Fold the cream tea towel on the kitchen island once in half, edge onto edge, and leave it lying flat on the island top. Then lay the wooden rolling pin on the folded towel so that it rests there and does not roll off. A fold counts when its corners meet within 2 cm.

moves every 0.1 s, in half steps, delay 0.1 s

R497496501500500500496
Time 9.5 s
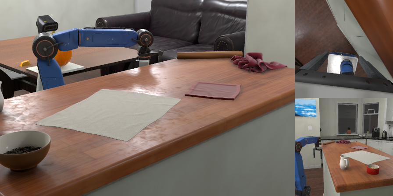C519 R495673788500600500496500400128

R490482510
R475460525500502500490
R463434534499504497500
R454412534499506497492
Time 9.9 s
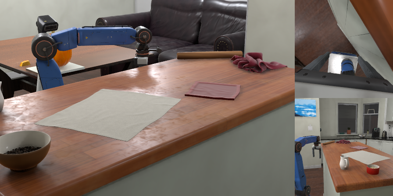C519 R491666792501600500495500400118

R454396525499510497500
R458390514500512496493
R462386499498514495500
R467386489498514495492
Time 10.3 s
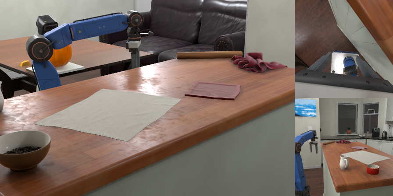C519 R483647795504600500488500401103

R467390477498516495500
R466394463499516493493
R462404445498518492500
R460418428498520492495
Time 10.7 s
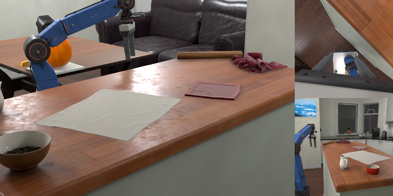C519 R476623787509600498475500403088

R459436412498520492500
R461452401497518494495
R462468399495518493500
R467480407494516494500
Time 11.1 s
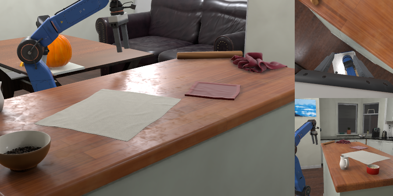C519 R468613768514599496463501407078

R469488410494514494497
R475492413496512495500
R473494417496512495500
R474494419496512495496
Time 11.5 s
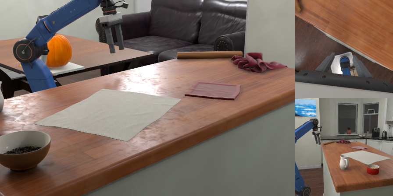C519 R462611750517598493454501411075

R474494418493512496500
R474494418493512496500
R474494418495512497495
R474494418495514497500
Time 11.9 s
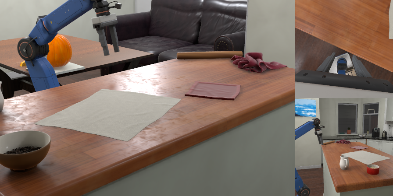C519 R457610733520597489447501415066

R475496416495514497496
R474496415493512496500
R472494409493512496500
R470492406495514497497
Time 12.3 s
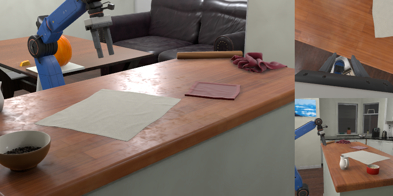C519 R452609716522596485440501420062

R467494398495516497500
R467496390494516494496
R464494387493516496500
R463492384493516496496
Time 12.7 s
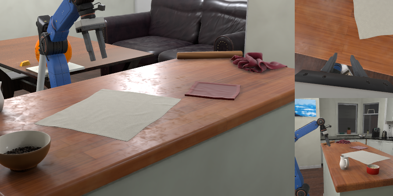C519 R446608694523595480432501427055

R462492381493518496500
R462492381491518495496
R461494383493516496500
R461494383493516496496
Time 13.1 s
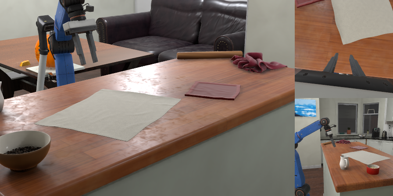C519 R439606671524593473424501435047

R462494381493518496500
R463492384490518497496
R460492385492516498500
R460492387492516498496
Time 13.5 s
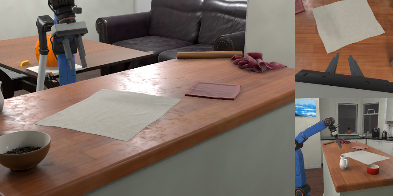C519 R432606649523592467417501444039

R460490385493518496500
R463490389491518495496
R462490386490516497500
R461490388492516498496
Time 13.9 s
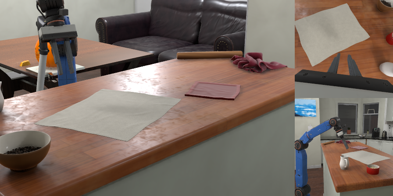C519 R424604622521589460411501455031

R461490388492516498500
R464492396492516498500
R473492421492512498500
R480494448494508499500
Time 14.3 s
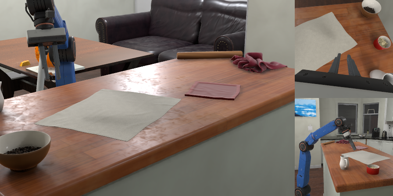C519 R417603601518587455406500465027

R488492475
R493494492498502499497
R497494501500502500497
hold
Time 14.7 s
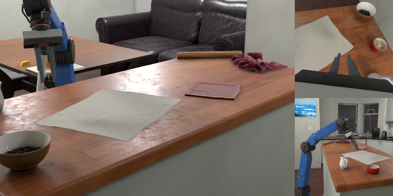C519 R416603597517587453406500467027

R499498502500500500500
hold
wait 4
R497494505
R496492507
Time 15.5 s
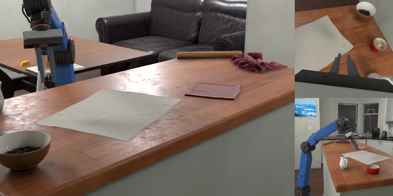C519 R416603597517587453406500467024

hold
R496494503
hold
hold
R496512477
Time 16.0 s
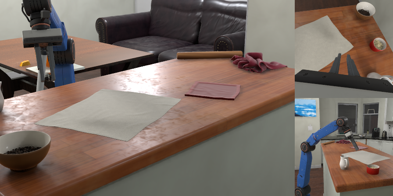C519 R416602598517587453406500467024

R494530453
R490548426
R489552416
R490558410
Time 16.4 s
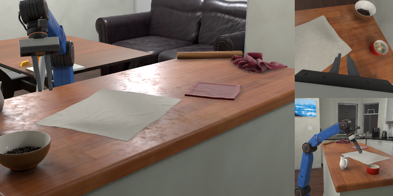C519 R414611584517587453406500467024

R492556416
R493540434
R493524455
R495510479
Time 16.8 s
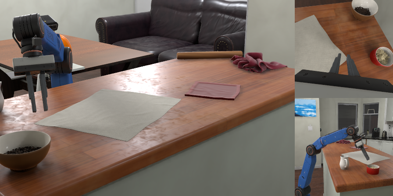C519 R413621570517587453406500467024

R497502494
hold
hold
hold
R496516507
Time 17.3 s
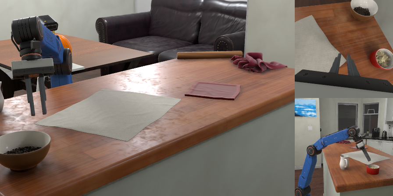C519 R413622568517587453406500467024

R496534511
R497536510
R497524505
R497514501
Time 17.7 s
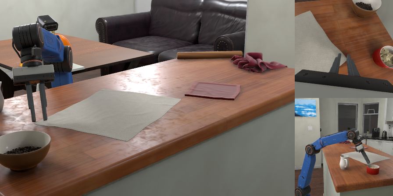C519 R413629570517587453406500467024

hold
hold
R499502502500500500490
R503502504500500500490
R509502505500500500490
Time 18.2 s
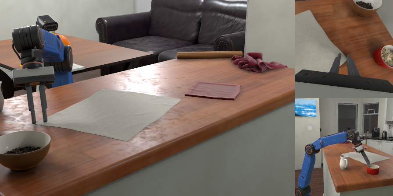C519 R413629570517586452406500467024

R512502507
R511502504
R507502504502500501493
R505502503502500501493
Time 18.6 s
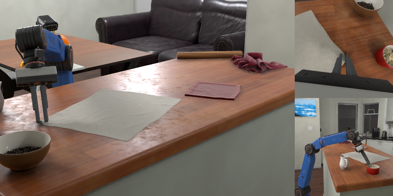C519 R415629571516586452406500467004

R504502502501500498495
hold
hold
R506480519502498501500
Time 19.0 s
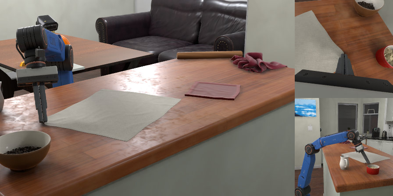C519 R416629571517586452406500467002

R516458538504498502500
R522432560505500503500
R525424571506500501500
R530424583506498501500
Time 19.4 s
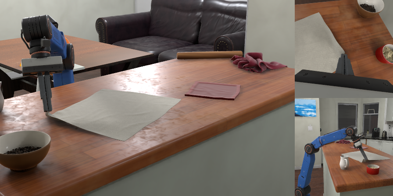C519 R420619581516588455406500467002

R537434591508498502500
R540448597508496502500
R544460599510492503500
R544472602510484503500
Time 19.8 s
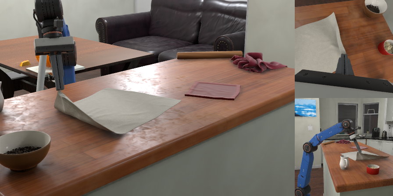C519 R428608600515590460407500464002

R547484601510476503500
R545492593508470502500
R541496579508464502500
R536502568508462502500
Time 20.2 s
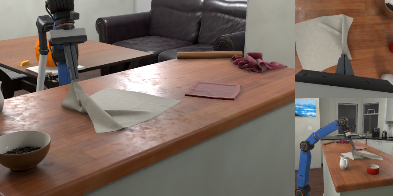C519 R438606619520593468416499446002

R532504558505462503500
R528506557505462503500
R528506554504462502500
R527506551504462502500
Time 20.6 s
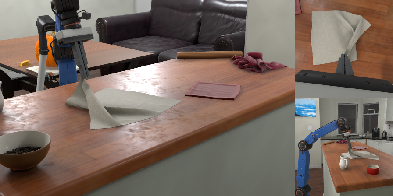C519 R444608630525594478434500425002

R527506551503462504500
R527506551504462505500
R527506551504462505500
R523506549503464504500
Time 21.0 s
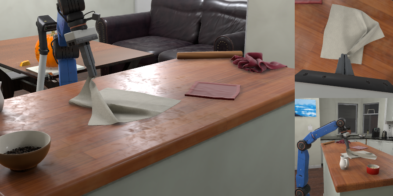C519 R450610640527595487456500410002

R522504546503466504500
R516502534502476501500
R509500521502486501500
R502498513500492500500
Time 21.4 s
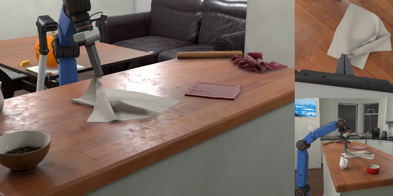C519 R454612647527596492473500404002

hold
R498496504
hold
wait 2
R507500520
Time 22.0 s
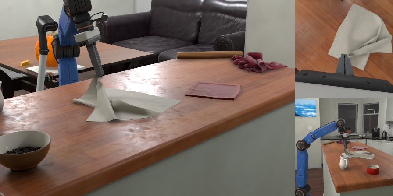C519 R454612648527596493474500403002

R518506537
R523514549
R522524544500498500500
R515540531
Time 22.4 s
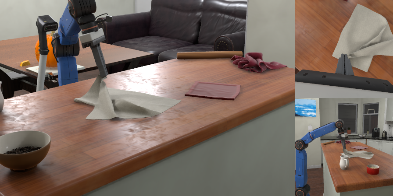C519 R459616656527596492474499403002

R508552518
R501552510
R501540507500500500514
R500520504
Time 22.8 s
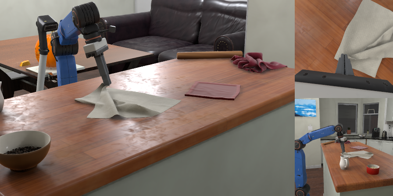C519 R460626658527596493475500403002

hold
hold
hold
hold
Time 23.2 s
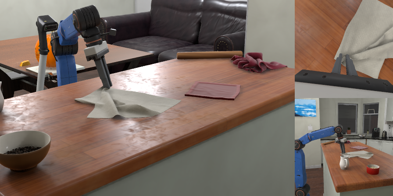C519 R460627658527596493475500403016

R497492501
R498472499
R498450492501502498503
R494442465500510496500
